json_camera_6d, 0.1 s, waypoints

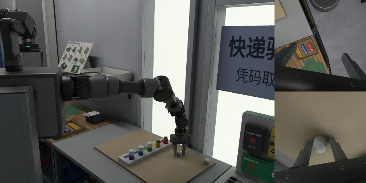R 250 366 1412, -1 97 25, -96 6 -28, 45. L -599 -149 1345, -1 97 25, -98 4 -19, 110. Base. Camera 737, 0 -97 -25
{"right": {"position": [0.250, 0.366, 1.412], "rotation": [0.283, 0.244, -0.928, -0.959, 0.065, -0.276], "gripper": 0.045}, "left": {"position": [-0.599, -0.149, 1.345], "rotation": [0.191, 0.246, -0.950, -0.982, 0.043, -0.186], "gripper": 0.110}, "base": [0.000, 0.000, 0.000]}

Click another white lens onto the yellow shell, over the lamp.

{"right": {"position": [0.250, 0.366, 1.412], "rotation": [0.280, 0.244, -0.928, -0.960, 0.068, -0.272], "gripper": 0.019}, "left": {"position": [-0.599, -0.149, 1.345], "rotation": [0.191, 0.247, -0.950, -0.982, 0.043, -0.186], "gripper": 0.110}, "base": [0.000, 0.000, 0.000]}
